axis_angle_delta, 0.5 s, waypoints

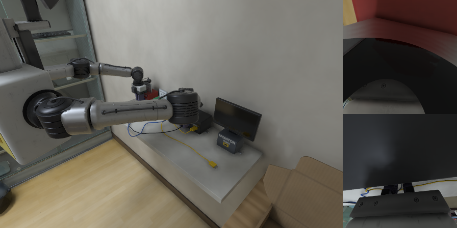R 558 -368 40, -1 0 -100, -22 -98 0, 15. L 641 25 43, -1 1 -100, -21 -98 0, 15. Base. Camera -176 -784 637, 70 48 -53, 56 -83 0

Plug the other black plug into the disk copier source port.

right position: 1.5 -0.4 0.0; rotation: -0.24 -0.97 -0.02 0.5; gripper: 0.0
left position: 1.3 -0.2 0.0; rotation: -0.34 -0.94 -0.07 0.5; gripper: 0.0
base: 0.0 0.0 0.0
